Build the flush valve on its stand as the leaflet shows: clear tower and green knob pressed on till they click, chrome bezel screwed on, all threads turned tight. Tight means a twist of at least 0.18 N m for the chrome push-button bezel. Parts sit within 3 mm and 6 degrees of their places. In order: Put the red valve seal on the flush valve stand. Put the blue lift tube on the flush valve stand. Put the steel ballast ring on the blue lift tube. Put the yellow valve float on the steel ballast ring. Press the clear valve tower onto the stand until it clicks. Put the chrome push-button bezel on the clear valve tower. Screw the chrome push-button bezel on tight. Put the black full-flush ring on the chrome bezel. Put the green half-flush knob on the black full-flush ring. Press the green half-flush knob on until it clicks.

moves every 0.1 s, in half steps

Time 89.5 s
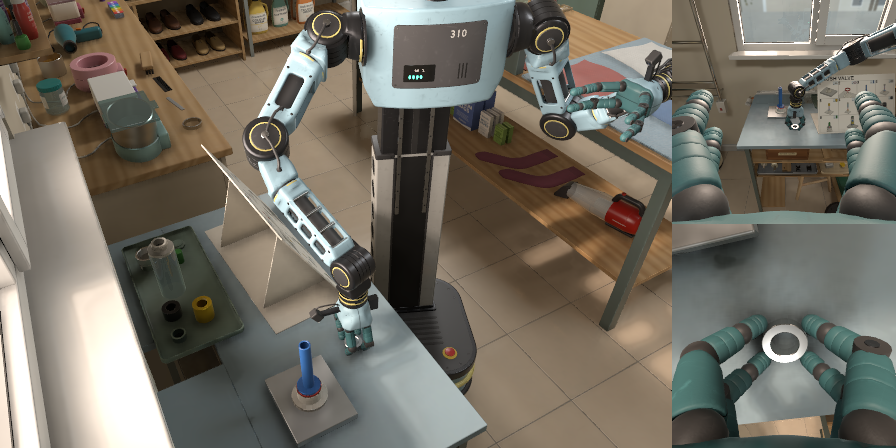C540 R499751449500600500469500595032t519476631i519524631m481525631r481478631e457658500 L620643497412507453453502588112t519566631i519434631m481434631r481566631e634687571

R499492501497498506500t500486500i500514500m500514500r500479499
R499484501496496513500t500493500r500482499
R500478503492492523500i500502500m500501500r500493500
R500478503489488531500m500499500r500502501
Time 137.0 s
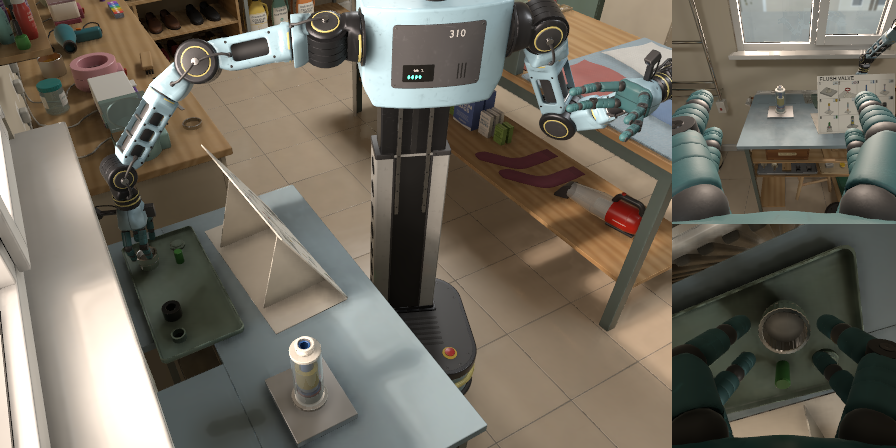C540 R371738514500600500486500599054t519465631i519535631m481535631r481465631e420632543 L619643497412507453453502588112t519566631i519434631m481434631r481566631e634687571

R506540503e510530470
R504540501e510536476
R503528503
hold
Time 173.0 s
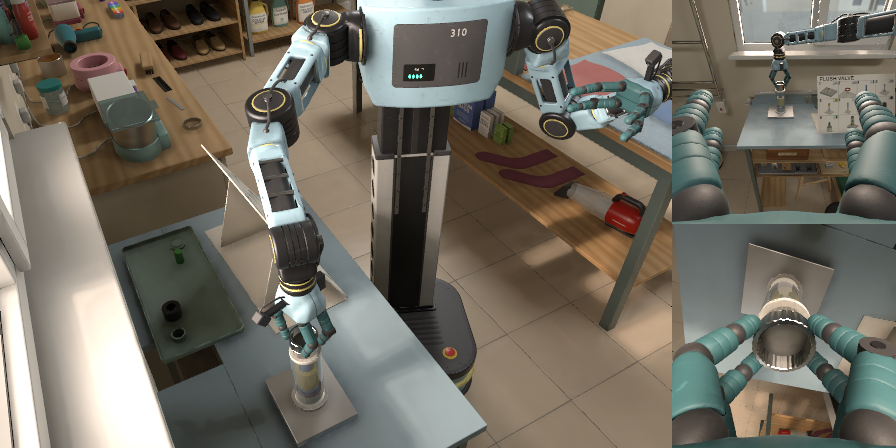C540 R477703414500600500438500578037t519474631i519526631m481526631r481474631e463636489 L620643497412507453453502588112t519566631i519434631m481434631r481566631e633686571

R500502503500618500500
R500502503501608501500
R500502503501592501500
R500502503501578501500
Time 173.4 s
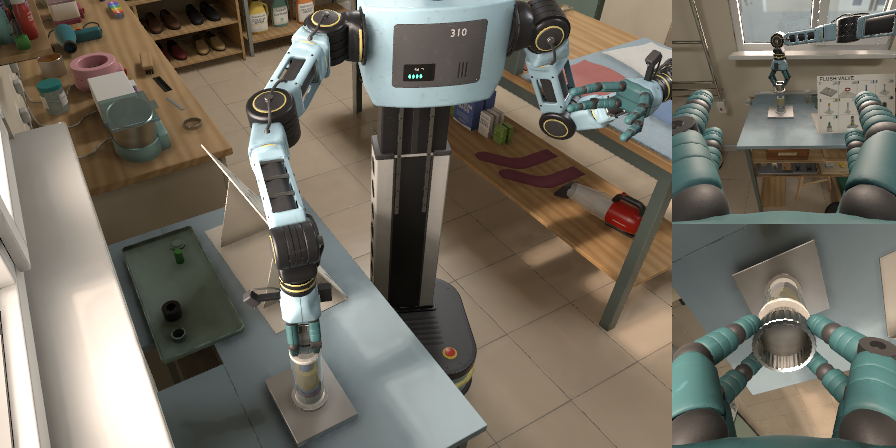C540 R477703414500600500491500600037t519474631i519526631m481526631r481474631e464637489 L620643497412507453453502588112t519566631i519434631m481434631r481566631e634686571

R500502503500564500500
R499502504500552500500
R499502504500536500500
hold
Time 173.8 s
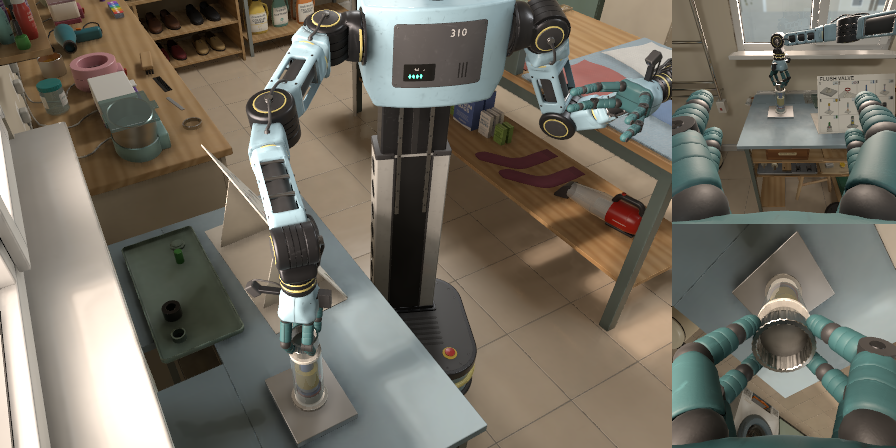C540 R477704414500600500518500598036t519474631i519526631m481526631r481475631e464637489 L620643497412507453453502588112t519566631i519434631m481434631r481566631e634686571

hold
hold
hold
R500500503500518500500
R500500503500530500500
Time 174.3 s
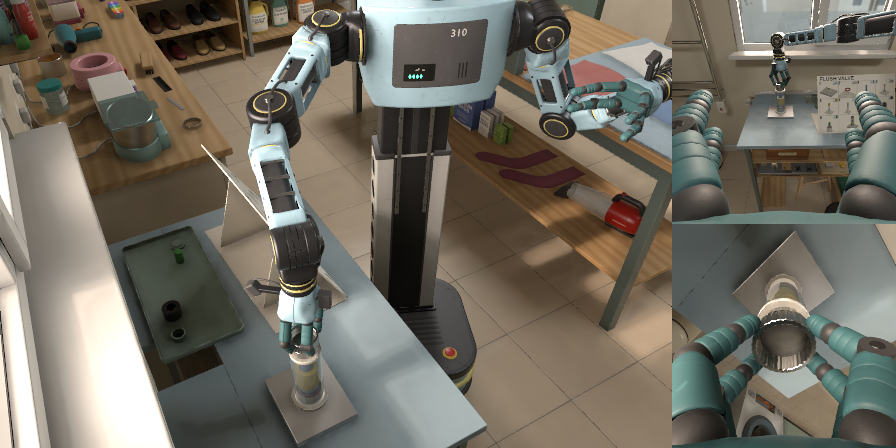C540 R477704414500600500521500598036t519474631i519526631m481526631r481475631e464637489 L620643497412507453453502588112t519566631i519434631m481434631r481566631e633686571

R500502503500530500500
hold
hold
hold
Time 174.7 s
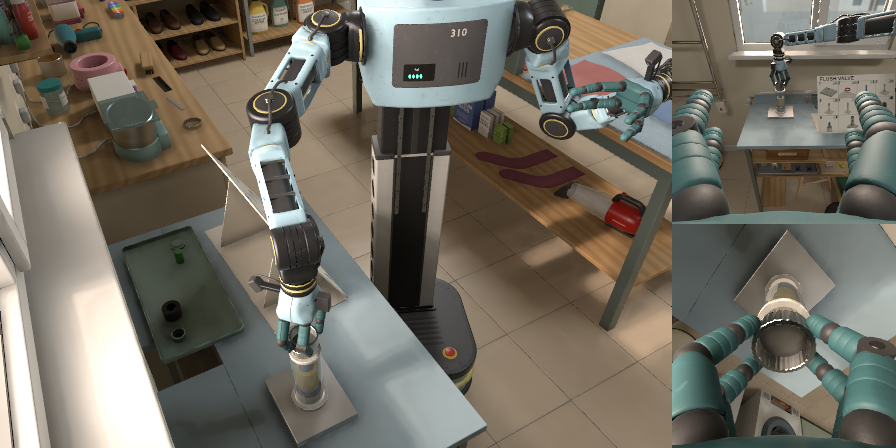C540 R477704414500600500532500595036t519473631i519525631m481526631r481475631e464637489 L620643497412507453453502588112t519566631i519434631m481434631r481566631e633686571

hold
R499500504t500503499i500496499m500496499r500503499
Rt500499500i500499500m500501500r500501500
Rt500498500i500502500m500502500r500498500
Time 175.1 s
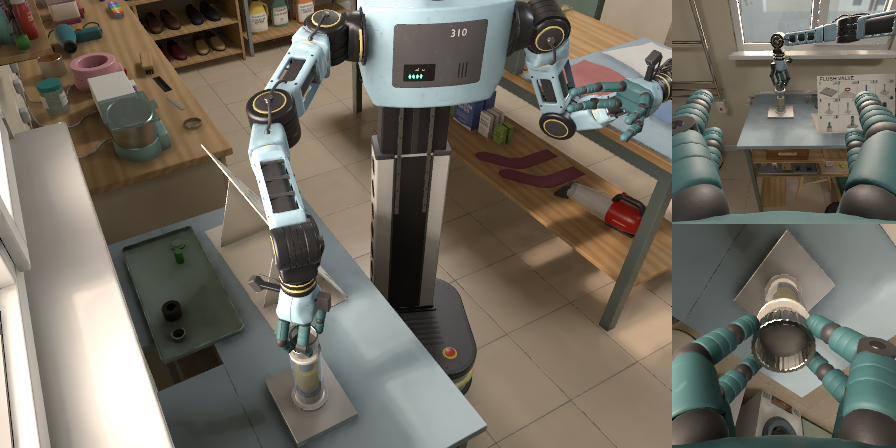C540 R477704414500600500533500595038t519472631i519526631m481527631r481474631e464637489 L620643497412507453453501588112t519566631i519434631m481434631r481566631e633686571

Rt500496500i500504500m500504500r500496500
Rt500494500i500507500m500506500r500493500
Ri500507500r500493500
Rt500498500i500505500
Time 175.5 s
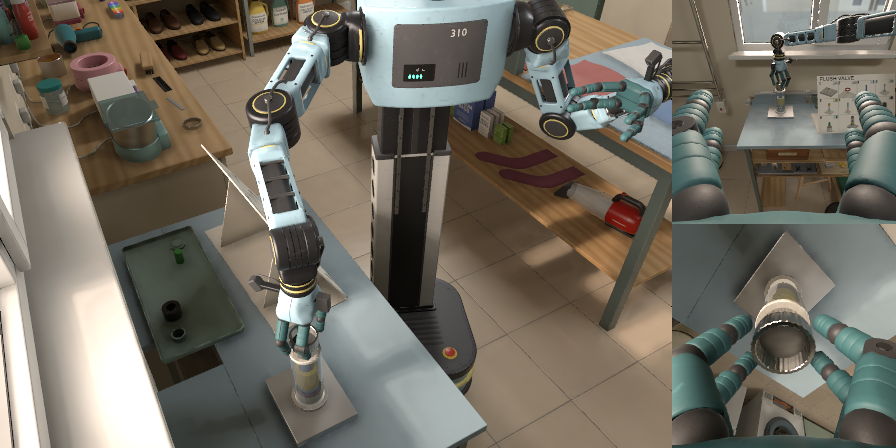C540 R477704414500600500534500594050t519466631i519533631m481532631r481467631e464637489 L620643497412507453453502589112t519566631i519434631m481434631r481566631e634686571

Ri500502500r500498500
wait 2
R497482503t500498500i500502500m500503500r500498500
R492468509499502501500
R471458524494508503500t500498500i500502500
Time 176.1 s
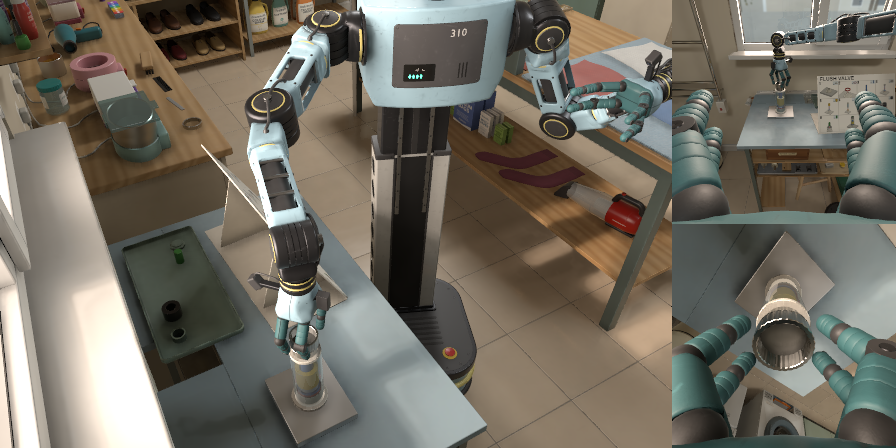C540 R477702414500600500534500594054t519465631i519535631m481535631r481465631e463636489 L620643497412507453453501589112t519566631i519434631m481434631r481566631e633686571

R447462543492512509500e413476540
R420478562489516511500
R400498576489518517500
R392516584492520520500
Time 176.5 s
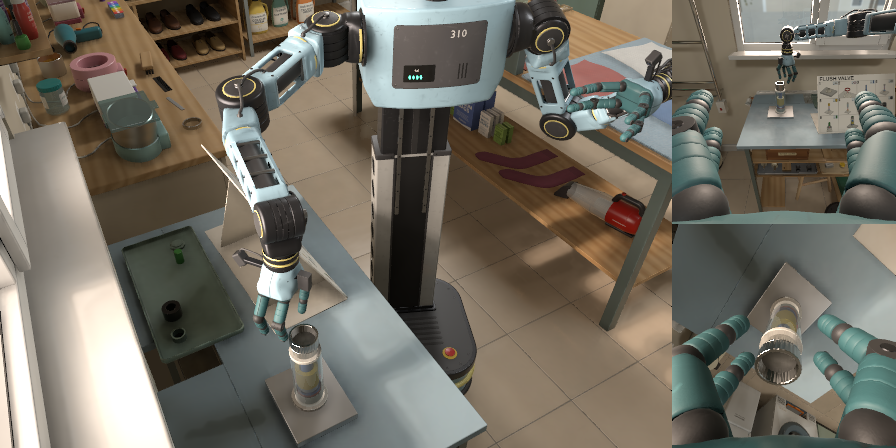C540 R466698422493600494541508591055t519464631i519536631m481536631r481465631e447633498 L620643497412507454454502589112t519566631i519434631m481434631r481566631e634687571

R388526586493518521500
R389534587497516523500
R389538584502514524500
R392544584507512524500
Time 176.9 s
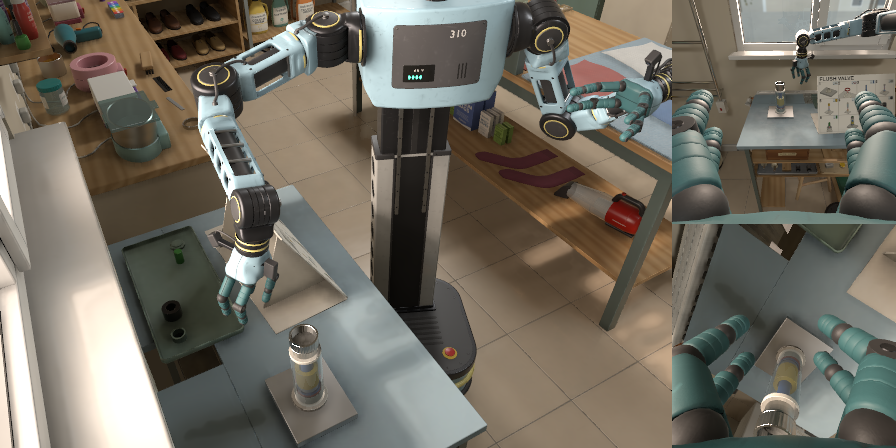C540 R447703435480598492548517586055t519464631i519536631m481536631r481465631e434633510 L620643497412507454454502589112t519566631i519434631m481434631r481566631e634687571

R392546582510510524500
R393550580513508524500
R393552580516506524500
R395554579517504522500
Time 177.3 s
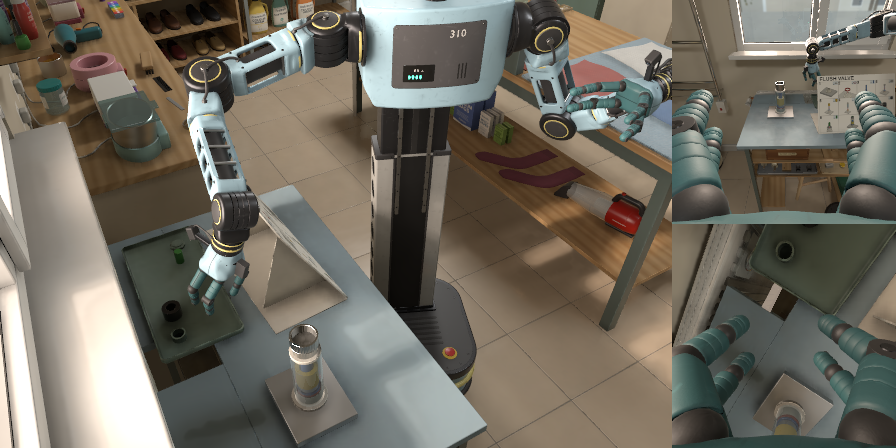C540 R429711448467595499550518585055t519464631i519536631m481536631r481465631e429633518 L620643497412507454453502589112t519566631i519434631m481434631r481566631e634687571

R396556577519502521500
R397560576523500520500
R399562577526498517500
R402566574527498515500
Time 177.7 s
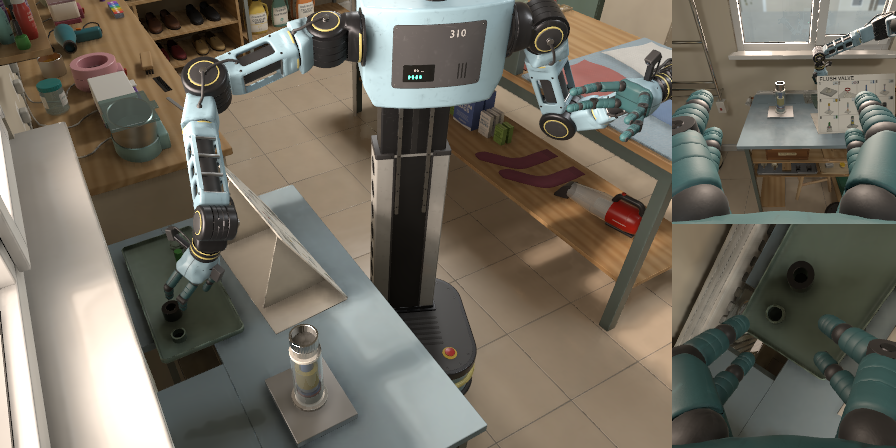C540 R412721460457590510549513586055t519464631i519536631m481536631r481465631e427636522 L620643497412507453453502588112t519566631i519434631m481434631r481566631e634687571

R404568572527496512500
R414570564526496511500
R426566556523496508500
R449558540517496506500
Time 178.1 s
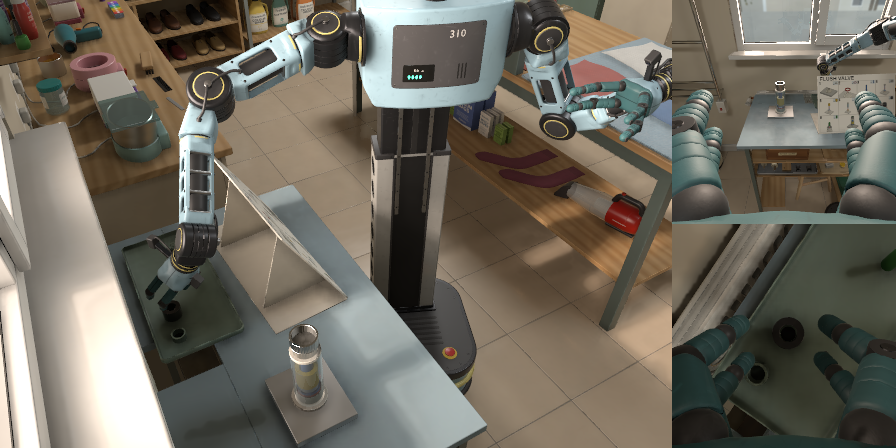C540 R397732470452585523546503589055t519464631i519536631m481536631r481465631e429640520 L620643497412507453453502588112t519566631i519434631m481434631r481566631e634687571

R469544526
R487528513
hold
R500504503
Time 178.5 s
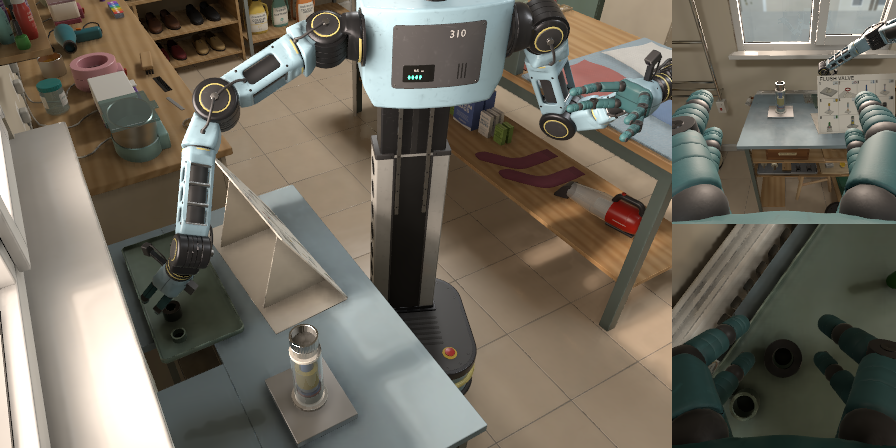C540 R392738473450583526545500589055t519464631i519536631m481536631r481465631e432644518 L620643497412507453453502588112t519566631i519434631m481434631r481566631e634687571

hold
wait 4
R503496500
hold
hold
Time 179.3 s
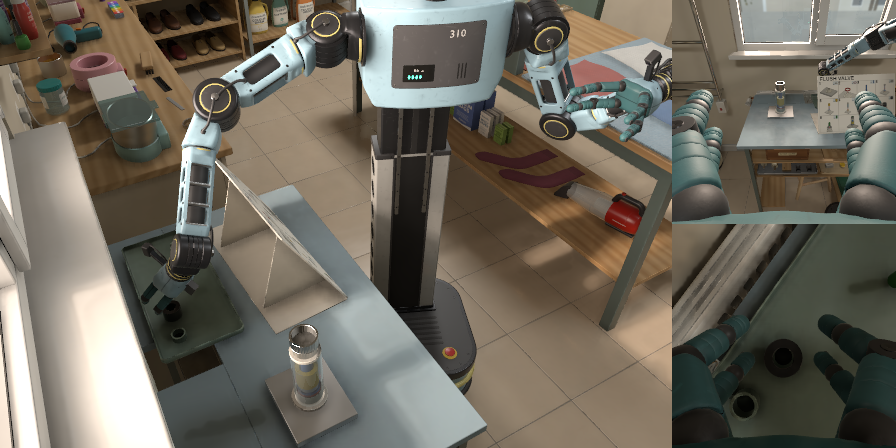C540 R393738473450583525545500589055t519464631i519536631m481536631r481465631e432644518 L620643497412507453453502588112t519566631i519434631m481434631r481566631e634687571

hold
R501512501
R501526501
R503534503
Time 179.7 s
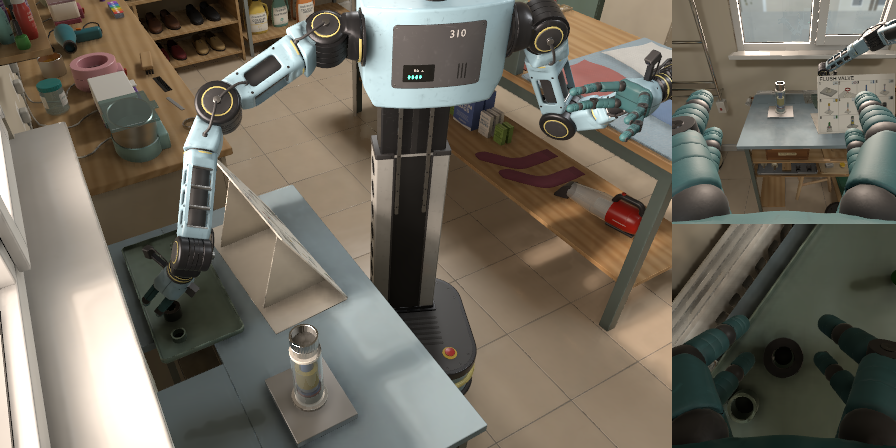C540 R393740473450583526545500589055t519464631i519536631m481536631r481465631e433645517 L620643497412507453453502588112t519566631i519434631m481434631r481566631e634687571

R501530501
R501520501
hold
hold
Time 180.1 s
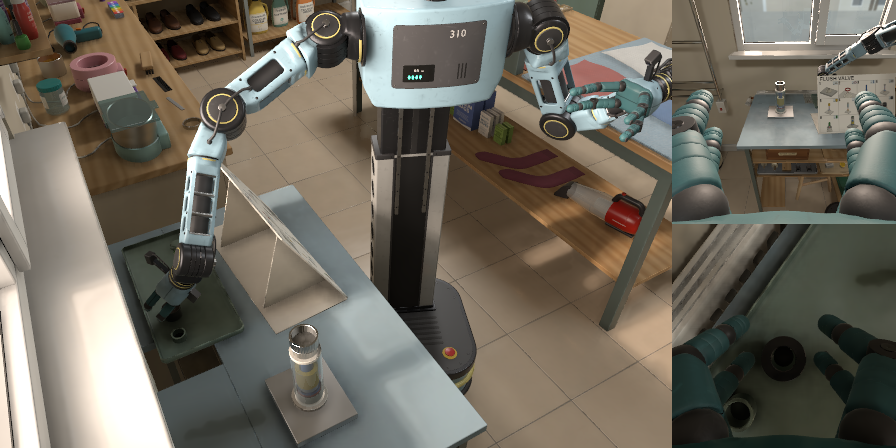C540 R393744473450583525545500589055t519464631i519536631m481536631r481465631e435648515 L620643497412507453453502588112t519566631i519434631m481434631r481566631e634687571

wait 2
Rt500512500i500488500m500488500r500511500
Rt500503500i500495500m500495500r500505500
Rt500503500
Rt500505500i500495500m500495500r500505500
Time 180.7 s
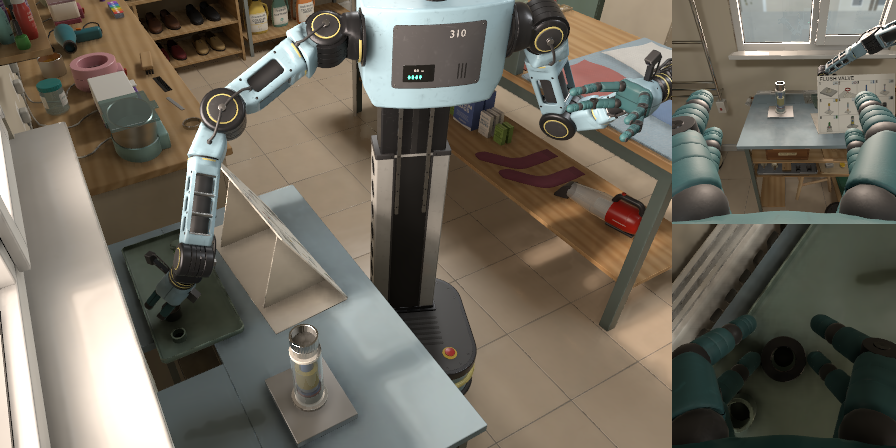C540 R393744473450583525545500589044t519469631i519530631m481530631r481470631e435648516 L620643497412507453453502588112t519566631i519434631m481434631r481566631e634687571

Rt500505500i500495500m500495500
Rt500505500i500495500
Rt500501499
Rt500504498i500494498m500492498r500508498
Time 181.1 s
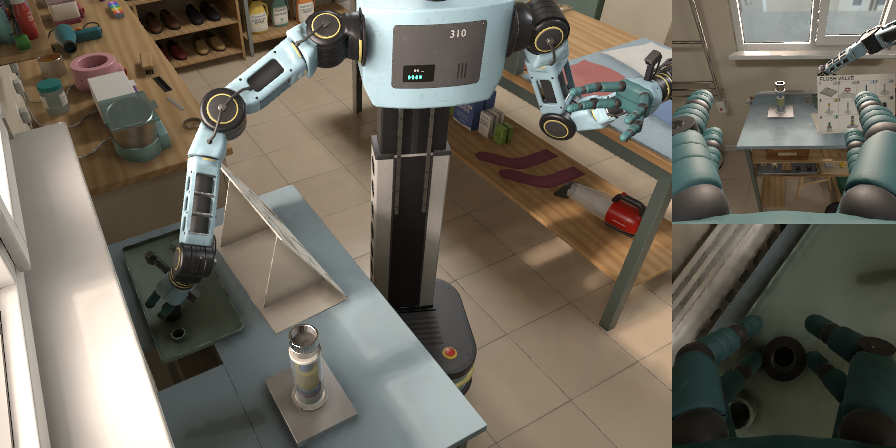C540 R393744473450583525545500589033t519475631i519525631m481527631r481473631e435648516 L620643497412507453453502588112t519566631i519434631m481434631r481566631e634687571

R503490500t500507498i500489497m500487497r500513497
R503472497500498500500i500490497m500487497e490478502
R514450486500492500500m500487497
R532432467500484500500t500495502i500507502m500497500r500503500
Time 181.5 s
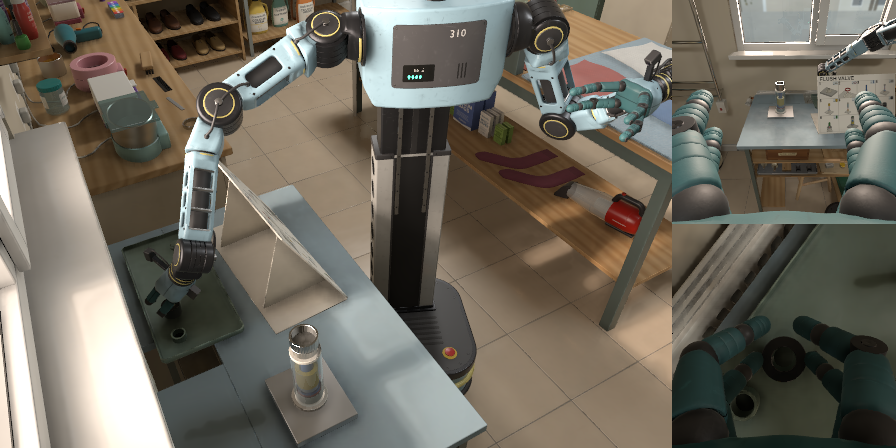C540 R394739472450583524543500590017t519482629i519515628m481526631r481473631e433646516 L619643497412507453453502589112t519566631i519434631m481434631r481566631e634687571

R552420450500476500500i500509503
R569414433500468500500m500496500r500504500
R580412424500462500500r500505500
R587412420500458500500m500495499r500506499
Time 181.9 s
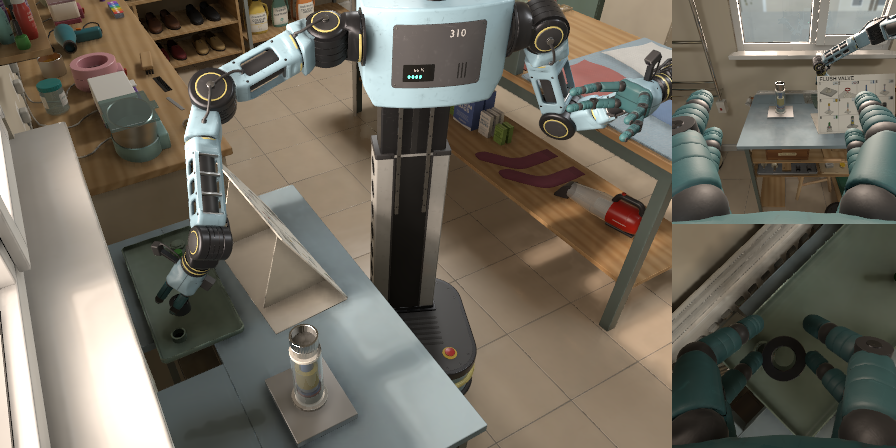C540 R404726461446583515526500596031t519476631i519523631m481527632r481473632e431639517 L620643497412507453453502589112t519566631i519434631m481434631r481566631e634687571

R593414417500454500500m500494499r500507499
R595416417501452501500r500507499
R597420419501450501500m500493499r500508499
R598422417500450500500m500492499
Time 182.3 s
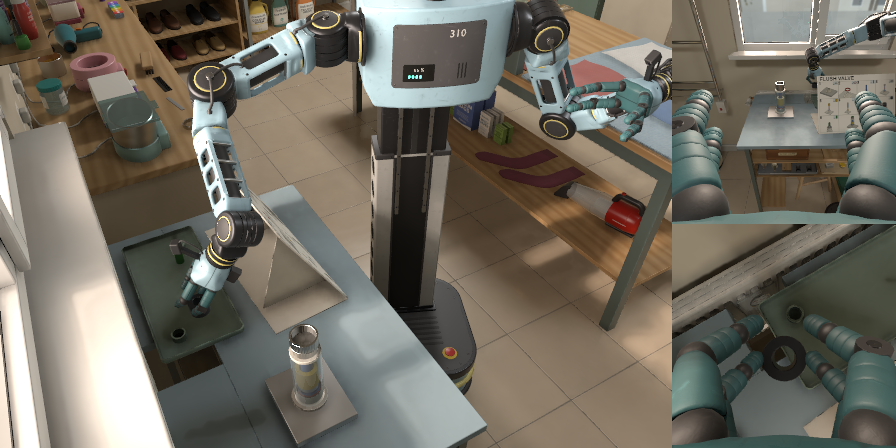C540 R420713448444583500500500600032t519476631i519524631m481527632r481473632e431635515 L620643497412507453453502589112t519566631i519434631m481434631r481566631e634687571

R597426419500450500500r500508498
R597430421500450500500m500491498r500509498
R594434424500448500500
R594436424500448500500m500490498e524478467
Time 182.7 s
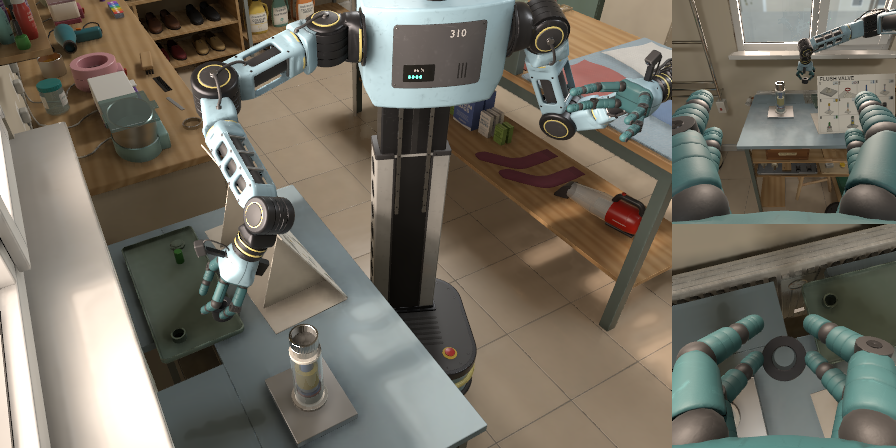C540 R436702434446583485472499596032t519476631i519524631m481527632r481474632e434633510 L620643497412507453453502588112t519566631i519434631m481434631r481566631e634687571

R591440427499448499500m500490497r500510497
R591444430500448500500m500489497
R591448433499448499500r500511497
R590452434500448500500m500489497
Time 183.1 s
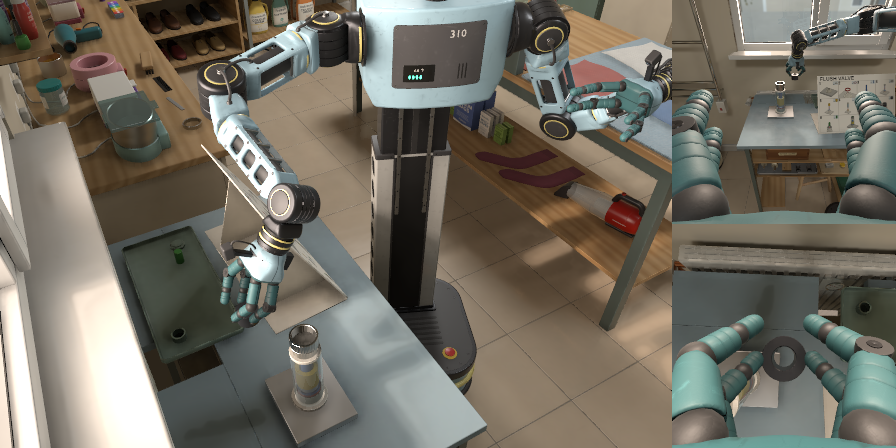C540 R451693422453583470445499584032t519476631i519524631m481526632r481473632e439629504 L620643497412507453453502588112t519566631i519434631m481434631r481566631e634687571

R587456437499450499500m500488497r500512497
R587462440499450499500
R584472445499450499500r500513497
R580484453499454499500m500487496r500513496
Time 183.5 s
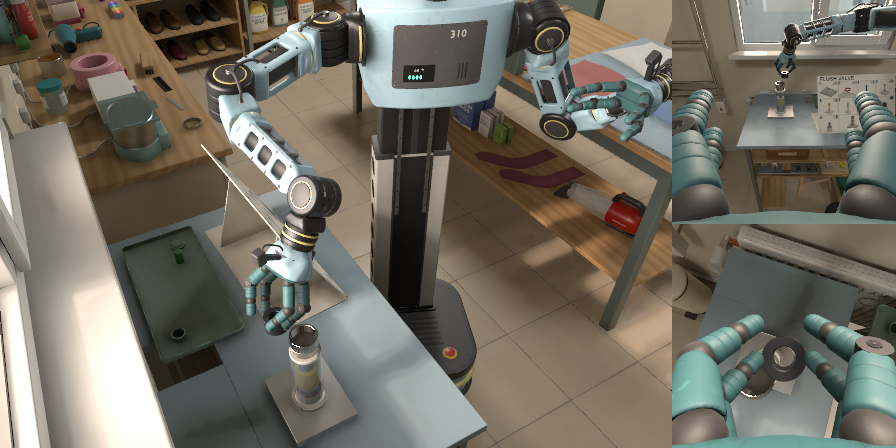C540 R465687412463583458424499565032t519476631i519524631m481526631r481474632e444628500 L620643497412507453453502588112t519566631i519434631m481434631r481566631e634687571

R566498467499462499500
R551514483499474499500r500514496
R532518495499484501500m500486496
R516514501r500515496
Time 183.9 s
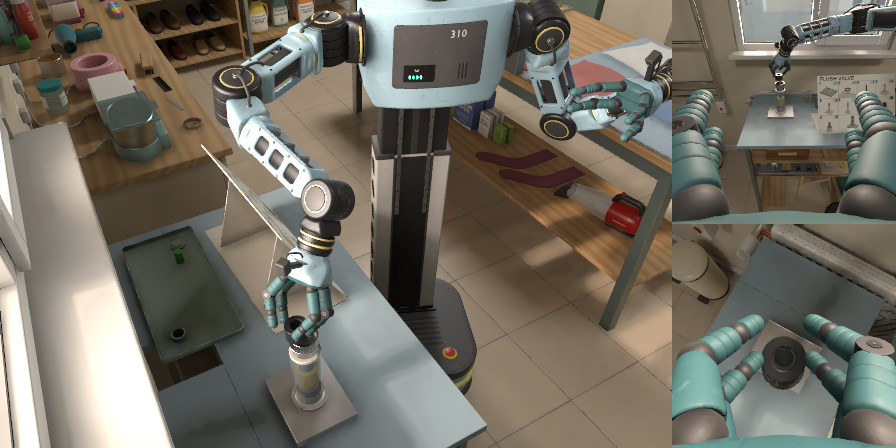C540 R474689409470583453415500553032t519476631i519524631m481526631r481474631e447629497 L620643497412507453453502588112t519566631i519434631m481434631r481566631e634687571

hold
R501502504m500485496r500516496
hold
Rm500484496
Rr500517495
hold
Rm500483496r500518495
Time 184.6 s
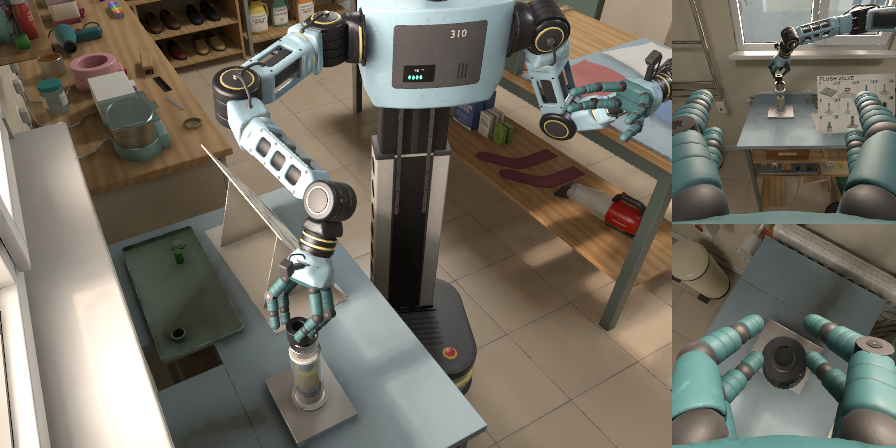C540 R474690409470583452415499553032t519476631i519524631m481526631r481474631e447629497 L620643497412507453453502588112t519566631i519434631m481434631r481566631e634687571

R497498503
hold
Rm500482495r500519495
hold
Rm500481495
Rr500519494
R501500504r500520494
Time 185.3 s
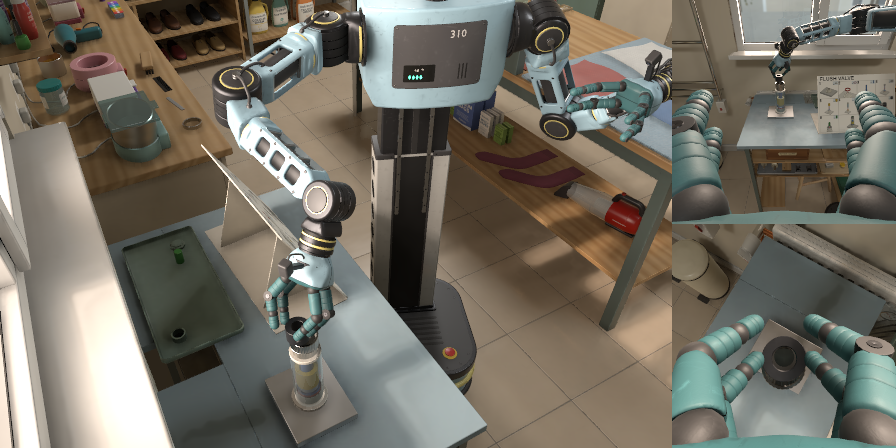C540 R474690409470583452415499553032t519476631i519524631m481526632r481474631e447629497 L620643497412507453453502588112t519566631i519434631m481434631r481566631e634687571

R507504513m500480494
R513508521
R513514521m500479494r500521494
R509518514
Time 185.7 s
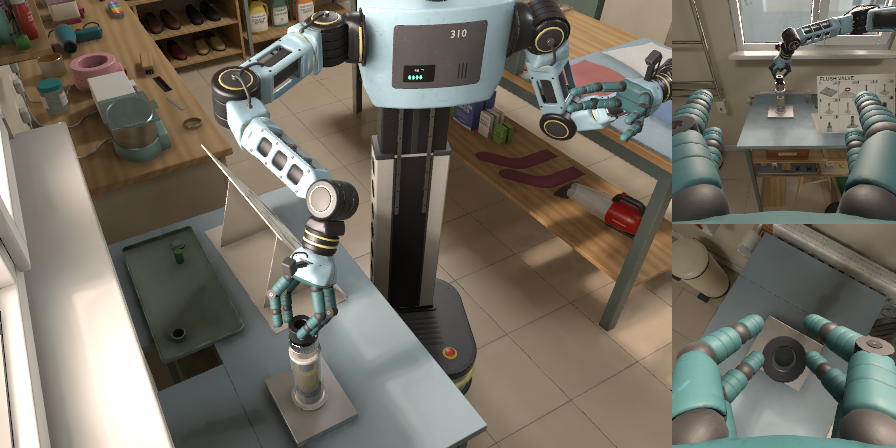C540 R475691411470583452415499553032t519476631i519524631m481526632r481474631e446629498 L620643497412507453453502589112t519566631i519434631m481434631r481566631e634687571

R504522507m500479493r500521493
R500526503m500478493
R500526503r500522493
R500522503
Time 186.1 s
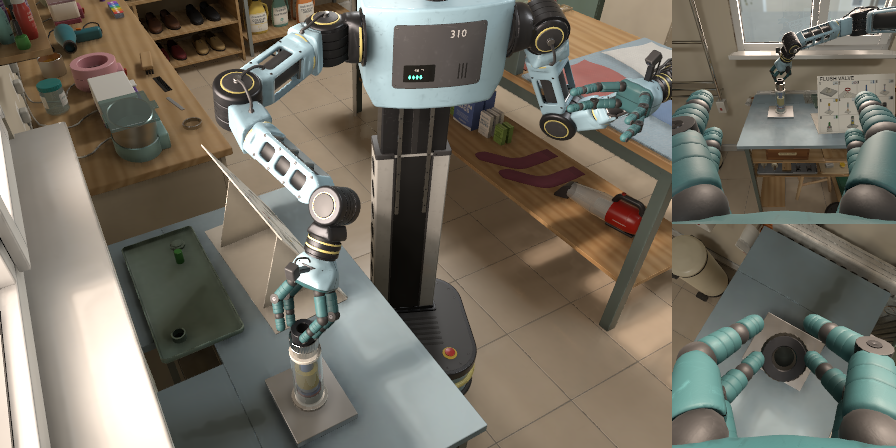C540 R476695412470583452415499553032t519476631i519524631m481526632r481474631e447631497 L620643497412507453453502588112t519566631i519434631m481434631r481566631e634687571

R500514503
Rm500477492r500523492
hold
hold
Rt500494500i500506500m500482494r500518494
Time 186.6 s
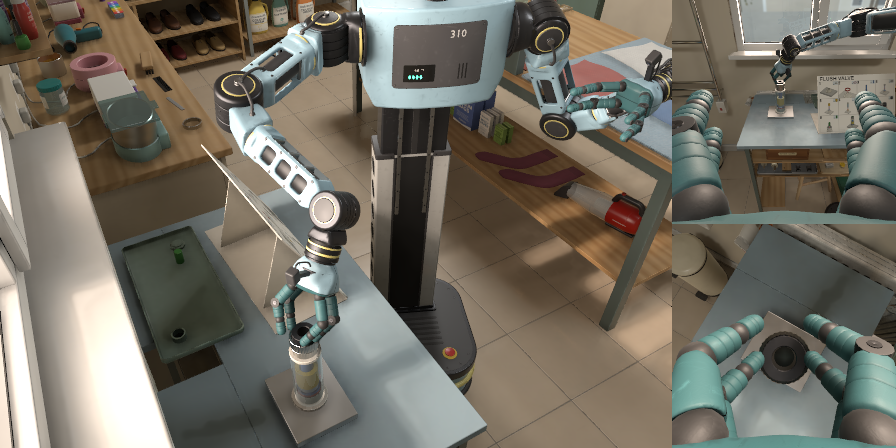C540 R476697412470583452415499553032t519476631i519524631m481526631r481474631e447632497 L620643497412507453453502588112t519566631i519434631m481434631r481566631e634687571

Rt500489500i500511500m500488495r500512495
Rm500489495r500511495
Rt500495500m500491496r500509496
Rm500492497r500508497
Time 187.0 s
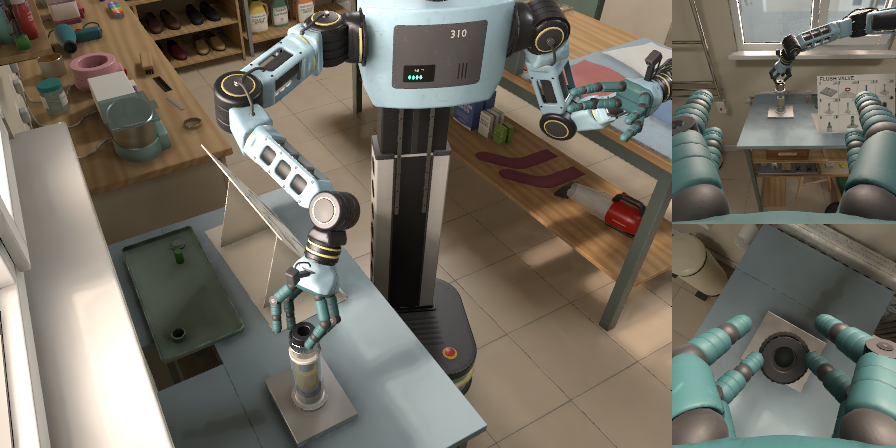C540 R476697412470583452415499553052t519466631i519533631m481526630r481474630e447632497 L620643497412507453453502588112t519566631i519434631m481434631r481566631e634687571

Rm500494498r500506498
Rm500495498r500505498
Rm500497499r500504499
Rm500498500r500502500
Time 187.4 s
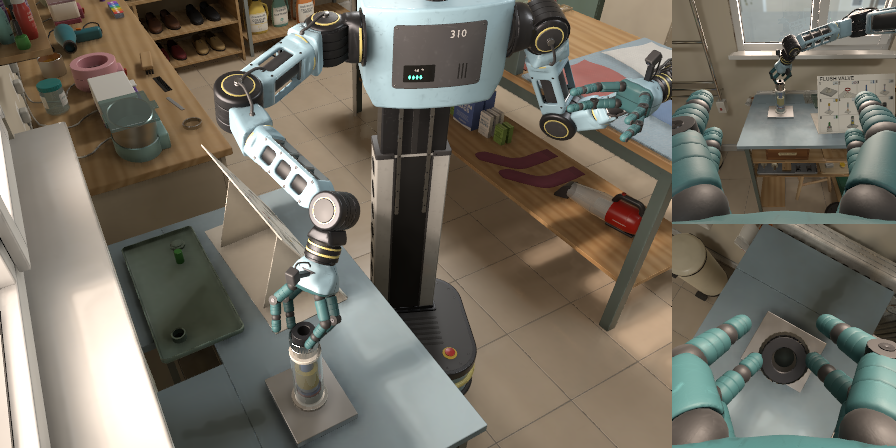C540 R476697412470583452415499553053t519466631i519534631m481527629r481473629e447632497 L620643497412507453453502588112t519566631i519434631m481434631r481566631e634687571

Rm500499500r500501500
Rm500500501r500500501
Rm500501501r500498501
Rm500502501r500497501
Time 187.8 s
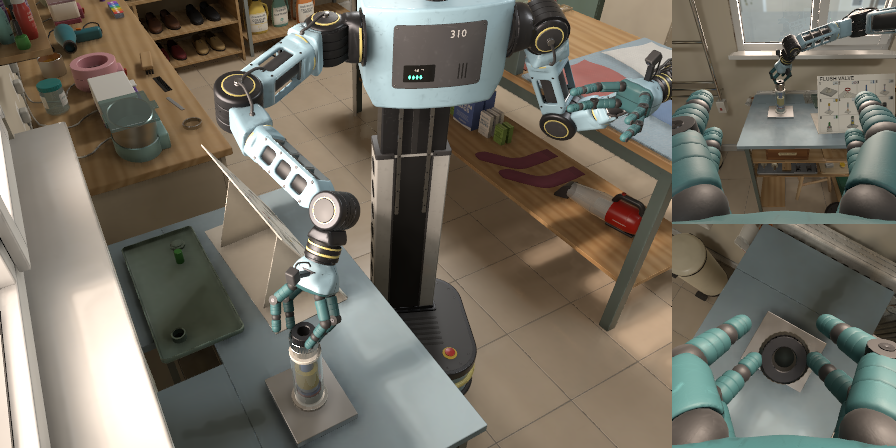C540 R476697412470583452415499553053t519466631i519534631m481528630r481472630e447632497 L620643497412507453453502588112t519566631i519434631m481434631r481566631e634687571

Rm500504501r500496501
Rm500505500r500495500
Rm500505500r500496500
Rr500497500
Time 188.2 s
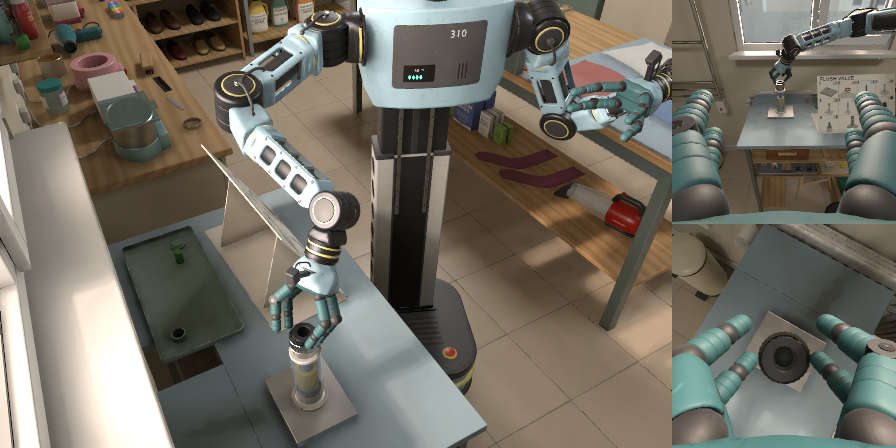C540 R476697412470583452415499553053t519466631i519534631m481533631r481467631e447632497 L620643497412507453453502588112t519566631i519434631m481434631r481566631e634687571

R499490504t500498500i500502500m500503500r500497500
R496476504499502499500
R486464514499508499500e490478504
R473462527500518500500e485476510
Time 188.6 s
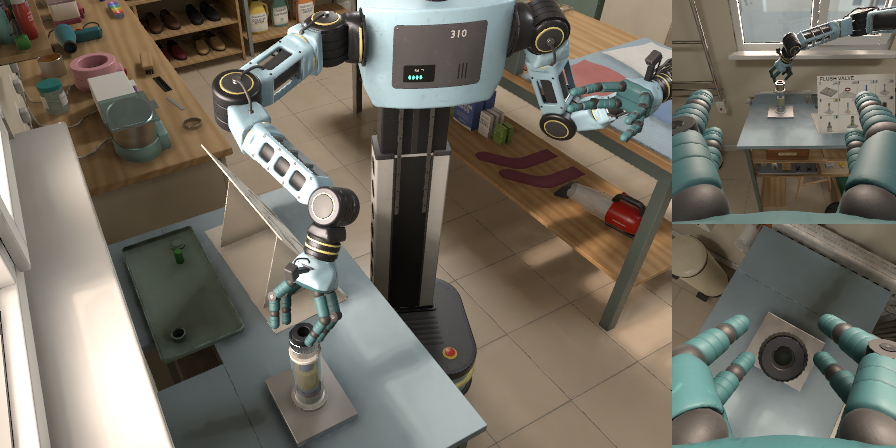C540 R475694412470582452416500554056t519464631i519536631m481535631r481465631e446631498 L620643497412507453453502589112t519566631i519434631m481434631r481566631e634687571

R457468544500530500500e476482519
R445474556499540501500
R436482566499546501500
R433488568499550504500
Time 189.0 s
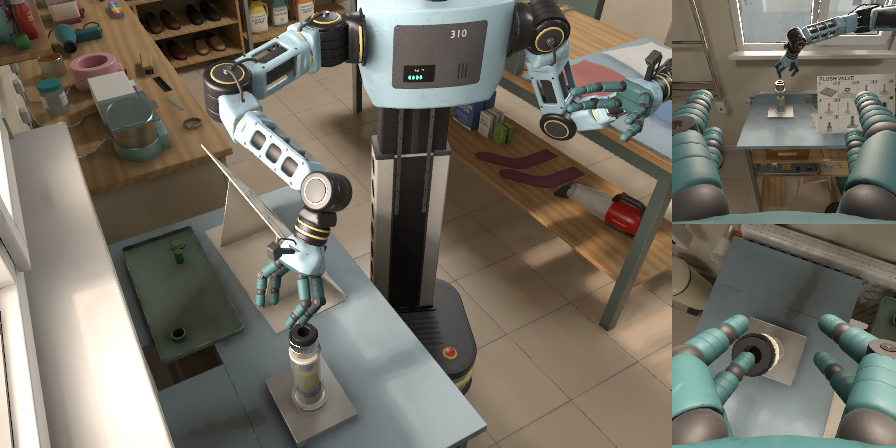C540 R467690420461582458427500569056t519464631i519536631m481536631r481464631e441628502 L620643497412507454454502589112t519566631i519434631m481434631r481566631e634687571

R431494573500550503500
R433498574500550503500
R431502576500550503500
R431504576499552504500
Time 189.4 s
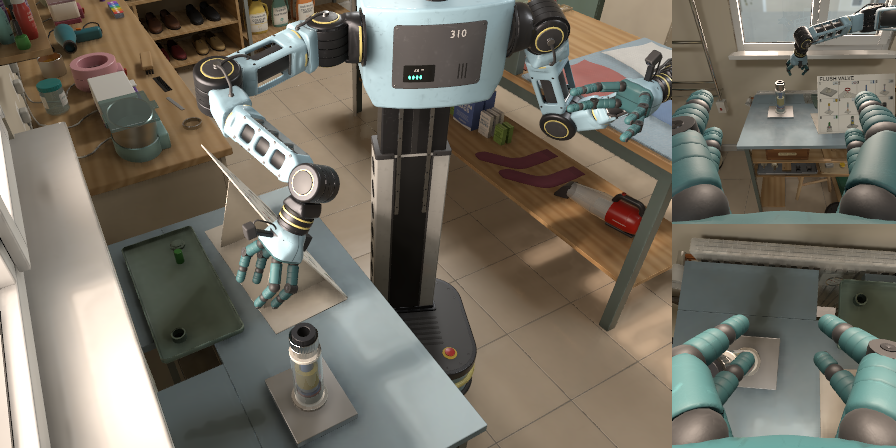C540 R456689432450581470448500586056t519464631i519536631m481536631r481464631e436628507 L620643497412507454454502589112t519566631i519434631m481434631r481566631e634687571

R430506577499552504500
R429506578501552504500
R429508578501550504500
R427510580501550504500
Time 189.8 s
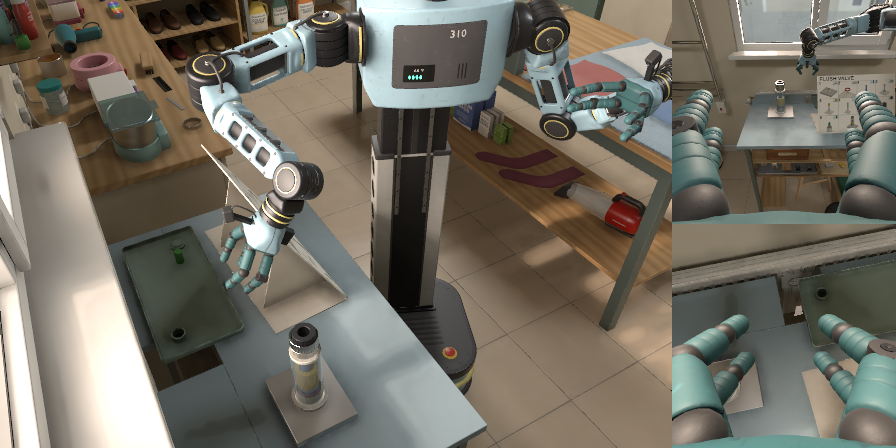C540 R444690444442580484474500597056t519464631i519536631m481536631r481464631e432628513 L620643497412507454454502589112t519566631i519434631m481434631r481566631e634687571

R429512581501550504500
R427514583501550504500
R429516584501550504500
R426518584501550504500
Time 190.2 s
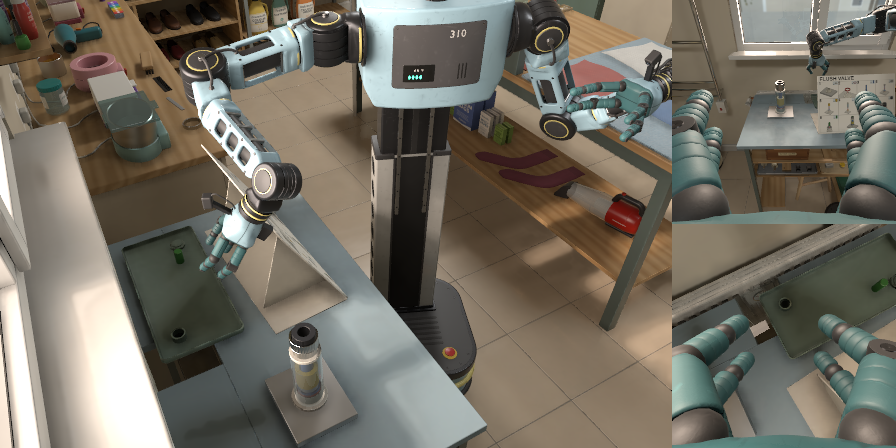C540 R432692457439579501501500600056t519464631i519536631m481536631r481464631e428629520 L620643497412507454453502589112t519566631i519434631m481434631r481566631e634687571

R426520584501550504500
R427522586501552504500
R426522587501550504500
R427524588501550504500
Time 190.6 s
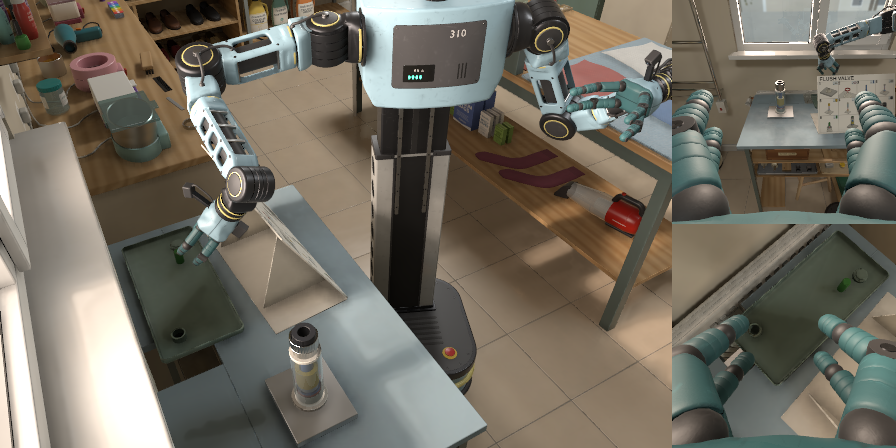C540 R420696470440578518529500596056t519464631i519536631m481536631r481464631e424629527 L620643497412507454453502589112t519566631i519434631m481434631r481566631e634687571

R426528590501550504500
R426530593501550504500
R426534595503550503500
R426536595503548503500
